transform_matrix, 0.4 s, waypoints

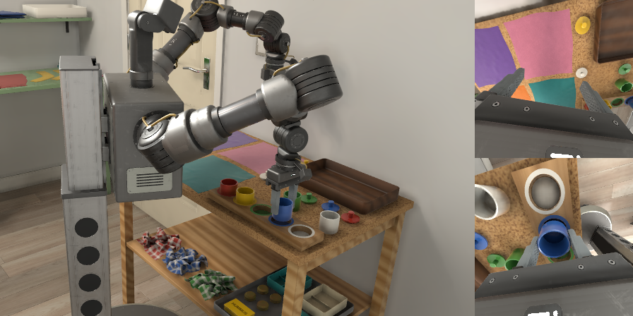R 408 -230 71, 0 0 -100, -92 -40 0, 55. L 555 262 244, 0 0 -100, 0 -100 0, 110. Base. Camera -124 -1337 687, 31 88 -36, 95 -31 6
right matrix: 0.403 -0.915 -0.003 0.408 -0.915 -0.403 -0.003 -0.230 0.001 0.004 -1.000 0.071; gripper: 0.055
left matrix: 1.000 0.001 -0.001 0.555 0.001 -1.000 -0.001 0.262 -0.001 0.001 -1.000 0.244; gripper: 0.110
base: 0.000 0.000 0.000

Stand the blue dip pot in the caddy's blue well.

right matrix: 0.403 -0.915 -0.001 0.408 -0.915 -0.403 -0.002 -0.230 0.002 0.002 -1.000 0.069; gripper: 0.051
left matrix: 1.000 0.000 -0.001 0.554 0.000 -1.000 0.000 0.261 -0.001 0.000 -1.000 0.244
